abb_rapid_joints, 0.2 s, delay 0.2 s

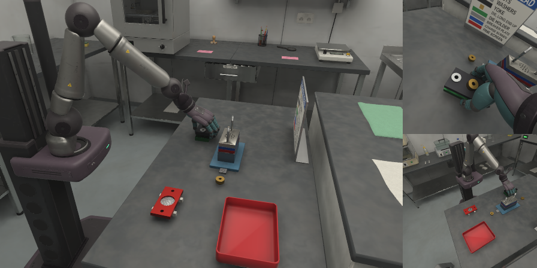R joints -24 20 -4 112 -23 9 52, 533 195 18, 2 25 -97, 100 -8 1, 54, tips 15 12 125, 21 81 125, 4 81 125, -13 80 121, -28 80 109. Torso joints 555. Base. Camera 647 -813 573, -11 87 -49, 99 13 1
MoveAbsJ [-24.3,19.8,-3.6,112.3,-22.7,9.1,51.7], vmax, fine, tool0;
g_MoveTo 53.7;
Set_thumb [15.2,12.3,124.6];
Set_index [21.2,81.0,125.4];
Set_middle [4.1,80.9,125.3];
Set_ring [-12.5,79.8,121.4];
Set_little [-28.5,79.6,108.7];
Set_torso [554.6];
Set_base [0.0,0.0,0.0];

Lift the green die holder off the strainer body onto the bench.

MoveAbsJ [-24.2,20.0,-3.5,112.3,-22.6,9.3,51.8], vmax, fine, tool0;
g_MoveTo 75.1;
Set_thumb [14.9,3.1,124.4];
Set_index [21.3,88.7,125.5];
Set_middle [4.1,95.1,125.2];
Set_ring [-12.4,96.4,121.3];
Set_little [-27.5,89.6,108.8];
Set_base [-0.1,-0.1,0.0];
